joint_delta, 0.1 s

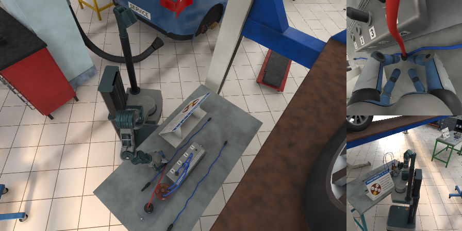R joints 107 -21 30 130 -40 27 118, 222 -388 29, 56 22 -80, -83 21 -52, 37, tips 0 -28 157, 28 0 158, 0 28 157, -28 0 157. Torso joints 586. Base. Camera 264 -809 1363, 1 52 -86, 100 6 4

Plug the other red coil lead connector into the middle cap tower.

R487502510488504492508501t500500500i500500500m500500500r501500500 B500500500
